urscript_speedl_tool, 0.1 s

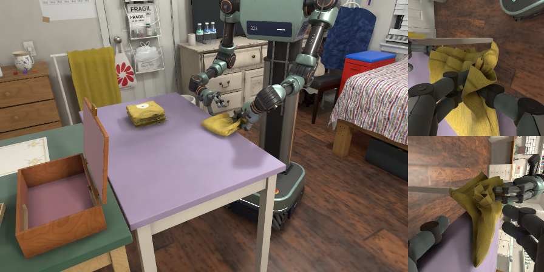R 55 536 1283, 48 35 -81, 20 -94 -29, 66, tips 0 -43 145, 12 40 147, -12 41 146. L 135 540 1154, -40 71 58, 40 71 -58, 0, tips 0 7 142, 12 -10 145, -12 -10 145. Base. Camera 563, -1 46 89, 100 3 0

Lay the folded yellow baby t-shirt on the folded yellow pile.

speedl(in_tool([0.006, -0.002, 0.038, -0.21, -0.20, 0.03]), a=5) # right
rq_move(108) # right
set_thumb([0.000, 0.000, 0.000]) # right
set_index([0.000, 0.000, 0.000]) # right
set_middle([0.000, 0.000, 0.000]) # right
speedl(in_tool([0.000, 0.000, 0.000, 0.00, 0.00, 0.00]), a=5) # left
rq_move(255) # left
set_thumb([0.000, 0.000, 0.000]) # left
set_index([0.000, 0.000, 0.000]) # left
set_middle([0.000, 0.000, 0.000]) # left
set_base([0.000, 0.000, 0.00])
